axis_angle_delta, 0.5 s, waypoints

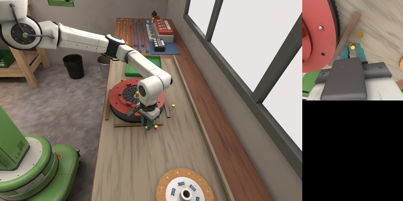R 769 -57 71, 0 0 -100, 74 -67 0, 24. Base. Camera 750 -564 696, 4 73 -68, 100 0 6

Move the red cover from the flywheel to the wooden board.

position: 0.0 1.4 7.0; rotation: 0.03 0.04 -1.00 6.5
base: 0.0 0.0 0.0
